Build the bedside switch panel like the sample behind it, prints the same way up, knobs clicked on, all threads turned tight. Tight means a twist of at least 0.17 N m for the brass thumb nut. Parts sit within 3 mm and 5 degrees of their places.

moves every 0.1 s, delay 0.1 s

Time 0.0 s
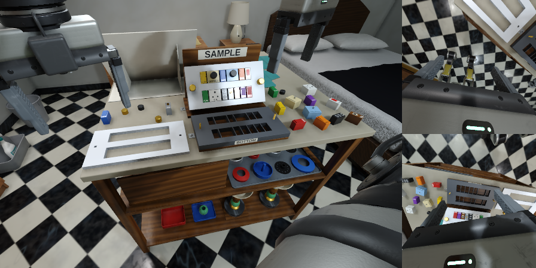C542 R555543350500600500417500444110e606508303 L460547309500600500583500556110e415505254 E466542

hold
R500497500 L500497500
R500491500e500491500 L500491500e500491500
R500483500e500482500 L500483500e500482500
R500476500e500476500 L500476500e500477500
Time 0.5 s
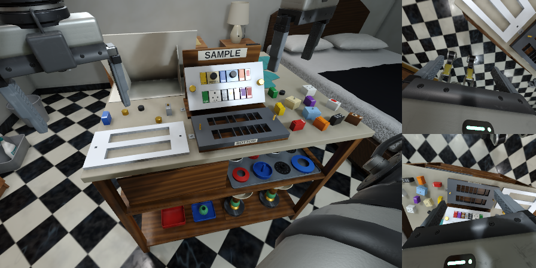C543 R555542350500600500417500444110e606509303 L460547309500600500583500556110e415506254 E466542

R500473500e499474499 L500473500e501476500
R500475500e499476500 L500475500e501477500
R500478500e500479500 L500478500e500478500
R500479500e500479500 L500479500e500479500
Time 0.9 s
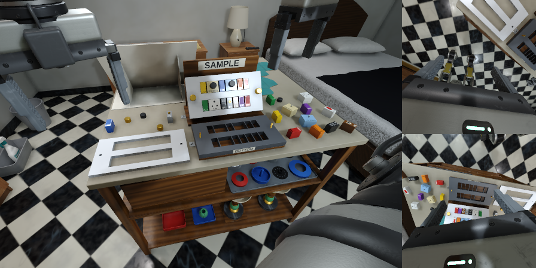C542 R555541350500600500417500444110e605508303 L460546309500600500583500556110e415505254 E466542

R500483500e501481500 L500482500e499480500
R500490500e502488501 L500490500e498486500
hold
hold
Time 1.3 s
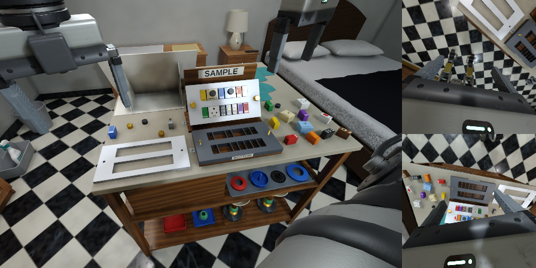C542 R555543350500600500417500444110e606509303 L460548309500600500583500556110e415505254 E466542

hold
hold
hold
hold
R501500500
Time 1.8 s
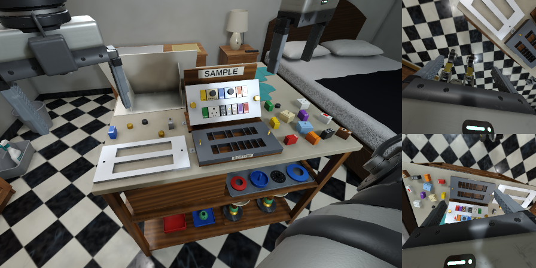C542 R555543350500600500417500444110e606508303 L460548309500600500583500556110e415505254 E466542

R502501499500501501500
R503503498499502501500
R504504498499503502500e504505497
R505505498499504502500e505506496
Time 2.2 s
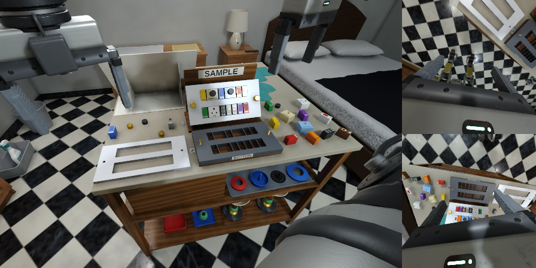C542 R556544349499600499416499446110e607510303 L460547309500600500583500556110e415505254 E466542

R505506497498504503500e506509497
R504508496498504503500e507512497
R503510495498505503500e506513498
R501511495497505504500e506516499
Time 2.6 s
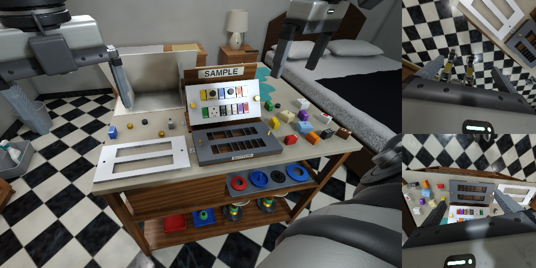C542 R558547348494600497413494451110e609514302 L460547309500600500583500556110e415505254 E466542

R499511495497504504500e505517500
R497512494497503504500e504518501
R494512494497503504500e502518503
R491512494496502504500e501520505
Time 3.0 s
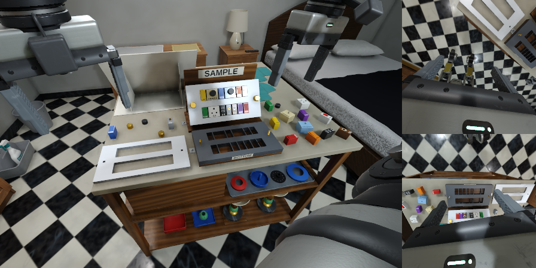C542 R557552346488599493411486457110e611521301 L460547309500600500583500556110e415505254 E466542

R488512493496501504500e498519508
R485511493497500503500e497518509
R482509494497499503500e495517511
R480507494498498502500
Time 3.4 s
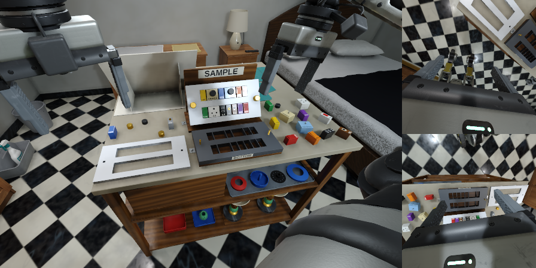C542 R551557343483598489411480459110e611529304 L460547309500600500583500556110e415505254 E466542

R478505493498498501500
R478503493499497500500e488510515 Le500501500
R477502493500496500500e488505514
R476500493501496499500e487500515 Le500500500
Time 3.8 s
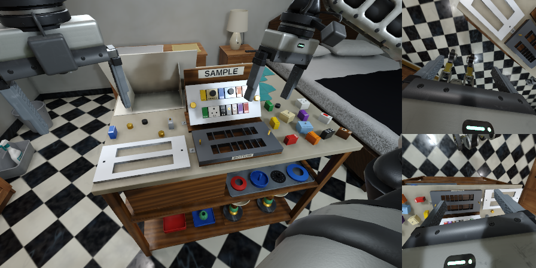C542 R543559340482597486413477456110e607535310 L460547309500600500583500556110e415505254 E466542

R477499493501496498500e485500517
R481496494502496497500e486497514 Le500499499
R483496493503496496500e485494512
R485495494504497496500e487492511
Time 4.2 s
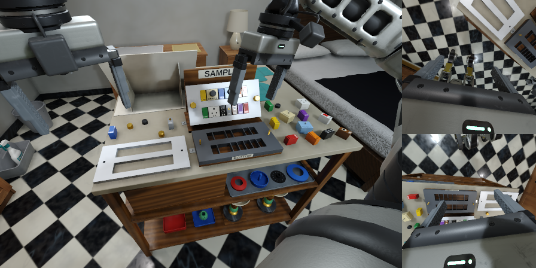C542 R533558337486598487415482450110e601535317 L460548309500600500583500556110e415505254 E466542

R487495495504497496500e488491509
R489495495504497496500e489490508 L500500500
R490495495504498496500e489489507
R492494497504499496500e491490506
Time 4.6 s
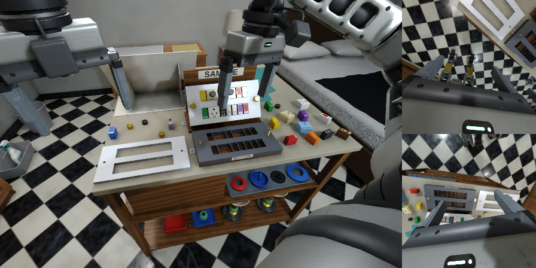C542 R528556335493600493416490446110e596532321 L460548309500600500583500556110e415505254 E466542

R494495498504499497500e492489504
R496496498503499497500e494491503
R497497498503499497500e494493503
R498497498
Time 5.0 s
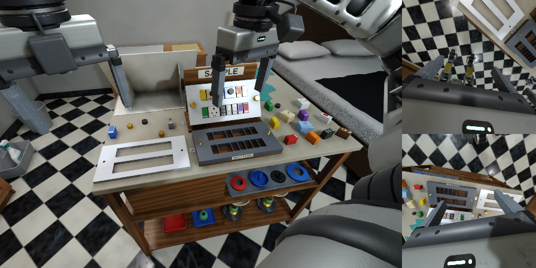C542 R526554334498600498417498445110e592527323 L460547309500600500583500556110e415505254 E466542

R498498499501500499500
hold
hold
hold
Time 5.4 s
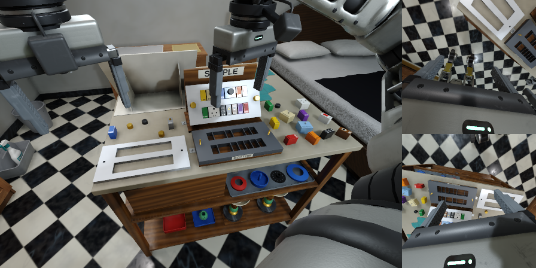C542 R525553334500600500417500444110e591526324 L460547309500600500583500556110e415505254 E466542

L491501491500500500460
L481502481500500500460
L470503470500500500470
L464503463
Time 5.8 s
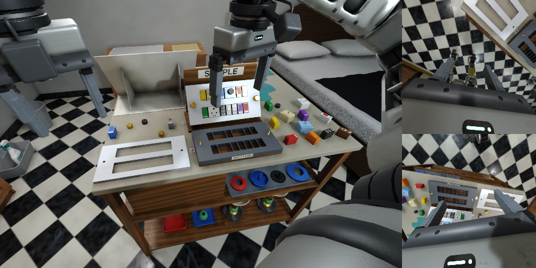C542 R525553334500600499417500444110e591526324 L455548304500600500583500556070e411505251 E466542

L461503460
L461504460e469507456
L461504461e472508453
L461504461e476510452
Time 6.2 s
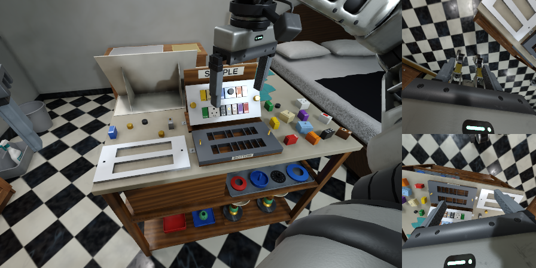C542 R525553334500600499417500444110e591526324 L438550287500600501583500556062e396508234 E466542

L461504460e480513452
L460504460e483514448
L460503460
L461503460
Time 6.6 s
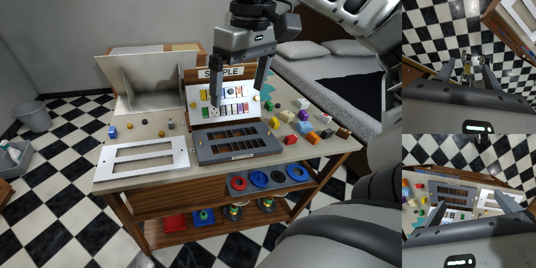C542 R525553334500600499417500444110e591526324 L421551271500600501583500556062e387514213 E466542

L461504461
L462504463
L469503469
L478502477
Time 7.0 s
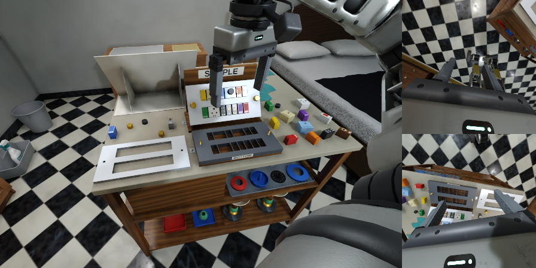C542 R525553334500600499417500444110e591526324 L405553254500600500583500556062e385521191 E466542

L488501488
hold
hold
hold
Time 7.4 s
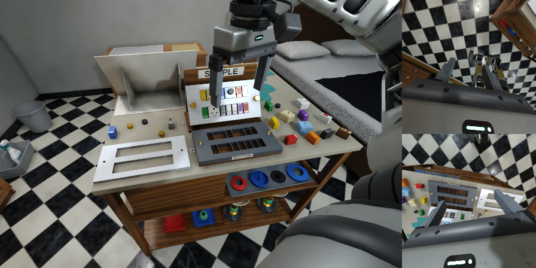C542 R525553334500600499417500444110e591526324 L401553250500600500583500556062e385524184 E466542

hold
hold
B500500495
B499500485
B498500474
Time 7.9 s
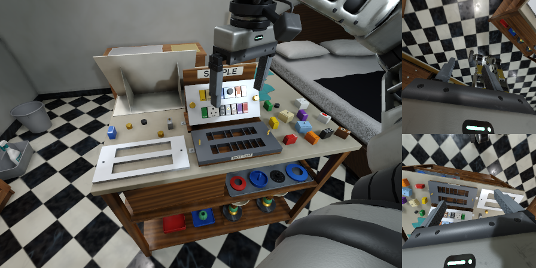C542 R525553334500600500417500444110e590526324 L401553250500600500583500556062e386524184 E466542

R502500500 B497500464
L500500501 B496500455
L500500501 B495500446
B494500438
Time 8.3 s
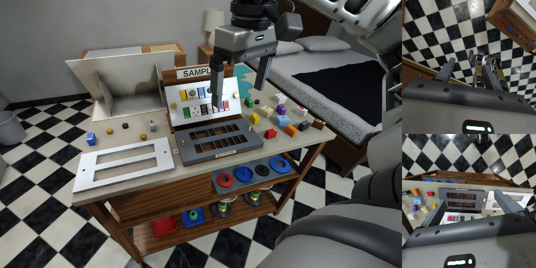C542 R525553334500600500417500444110e589526326 L401553250500600500583500556062e386524182 E466542

B494501431
R501500500 B494501426
L500500501 B494501422
B493500420
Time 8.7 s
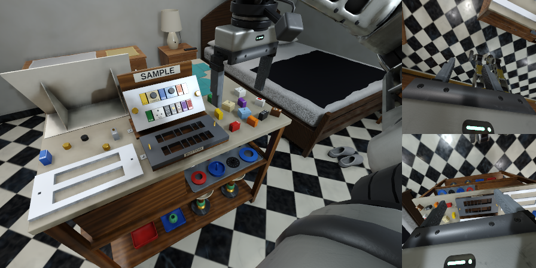C542 R526553334500600500417500444110e588526326 L401553250500600500583500556062e386524181 E466542

B493500419
B493500419
B494501420
B494501423
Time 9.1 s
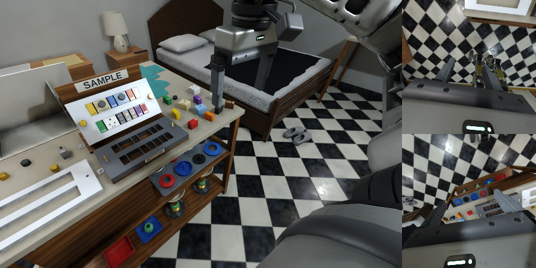C542 R526553334500600500417500444110e588526326 L401553251500600500583500556062e386524181 E466542

B494501428
B494500434
B495500441
L500500499 B496500449
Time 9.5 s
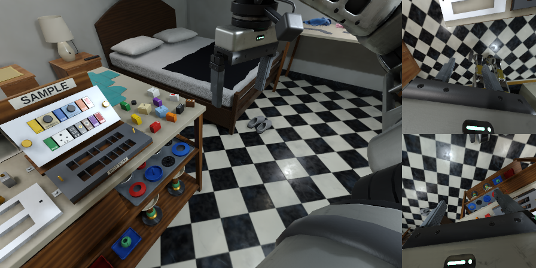C542 R525553334500600500417500444110e589526326 L401553251500600500583500556062e386524182 E466542

R499500500 B497500458
B497500468
B498500478
R499500500 B499500488
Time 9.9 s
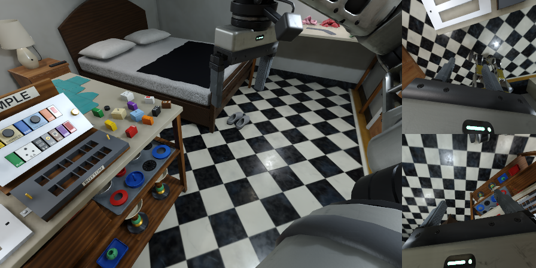C542 R525553334500600500417500444110e590526324 L401553250500600500583500556062e385524184 E466542

L499500499 B504500491
B516500482
B532499464
L499501504 B546498448
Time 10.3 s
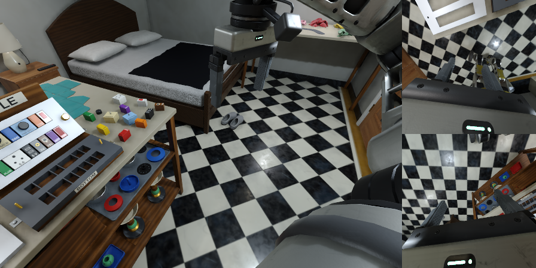C542 R525553334500600500417500444110e590526324 L401553250499600500583500556062e386524182 E466542

R500501503 B554497438
B556497434
L501500500 B553497437
B545497447
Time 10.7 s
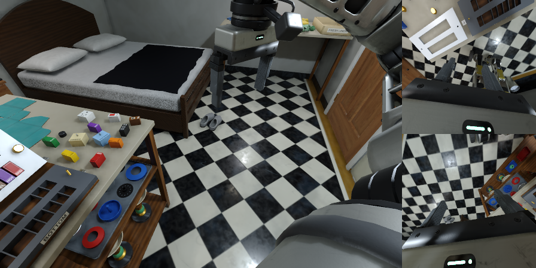C543 R525553334500600500417500444110e591526323 L401553250500600500583500556062e388524179 E466542

B533498461
R501500498501500500500 L501499498 B517499479
R500499498 B509500500
L500499496 B515501521
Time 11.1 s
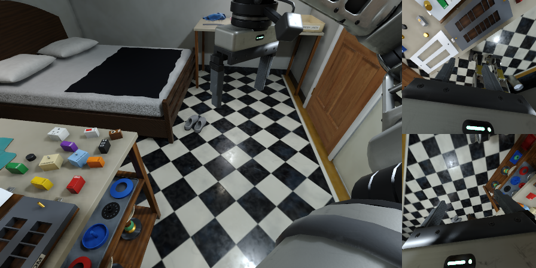C543 R525553334500600500417500444110e591526323 L401553250500600499583501556062e385524184 E466542

B531501539
R496502503 L497502502 B545502553
B552503560
B550503559
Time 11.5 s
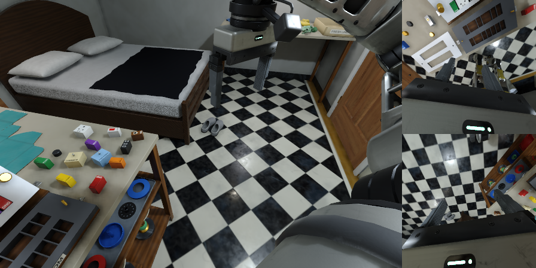C543 R525553334500600500417500444110e595526319 L401553250499600500583501556062e386524184 E466542

B543502551
B530501536
B514500517
R502499498 L502499499500500500500 B502500508
